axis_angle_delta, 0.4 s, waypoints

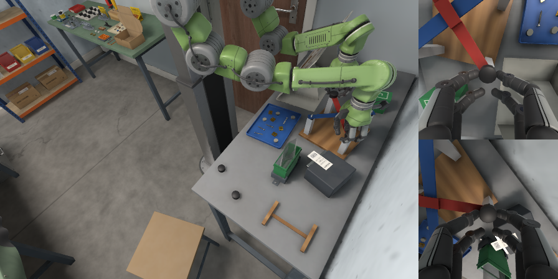R 553 11 132, 0 0 -100, 76 -65 0, 26, tips 18 -21 147, 18 21 147, -18 14 144, -18 -14 144. L 432 210 132, 0 0 -100, -100 -10 0, 27, tips 18 20 146, 18 -23 147, -18 -13 144, -18 14 144. Base. Camera 601 -597 817, -51 36 -78, 74 65 -18

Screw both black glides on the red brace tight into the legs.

right position: -0.5 1.0 -0.1; rotation: 0.00 0.01 -1.00 36.5; gripper: 0.9; thumb: 0.1 4.4 -3.0; index: 0.0 -5.6 -4.6; middle: 0.0 -4.8 -3.6; ring: 0.0 4.8 -3.6
left position: 1.1 -0.3 -0.1; rotation: 0.00 0.00 -1.00 35.5; gripper: 0.9; thumb: 0.0 -4.4 -2.9; index: 0.0 5.8 -4.6; middle: 0.0 4.7 -3.6; ring: 0.0 -4.8 -3.6
